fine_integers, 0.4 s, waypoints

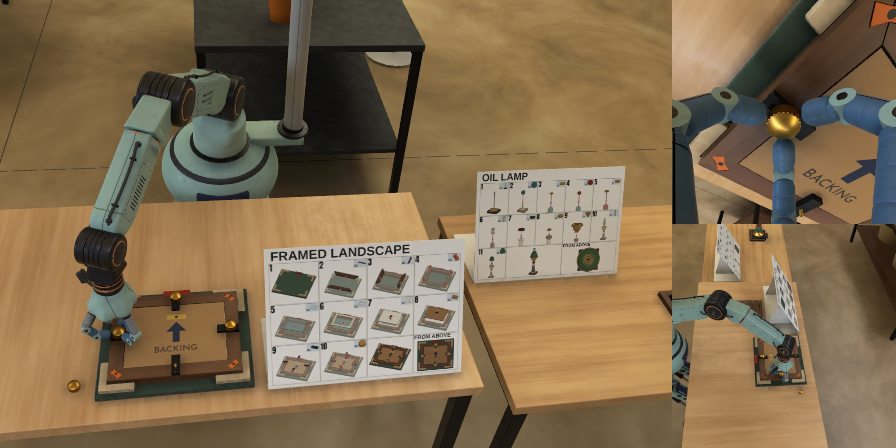R 572 -240 46, 0 0 -100, -23 97 0, 30, tips 0 -23 133, 20 11 132, -20 11 133. Base. Camera 1537 -32 1221, -72 18 -67, 17 98 8
57235,-23971,4557,3656,-31186,-27,2974,0,-2314,13276,1990,1126,13243,-1963,1122,13267,0,0,0

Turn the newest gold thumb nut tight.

57198,-23928,4535,12932,-28599,-32,1919,0,-1714,13276,1590,926,13243,-1563,922,13267,-15,6,0
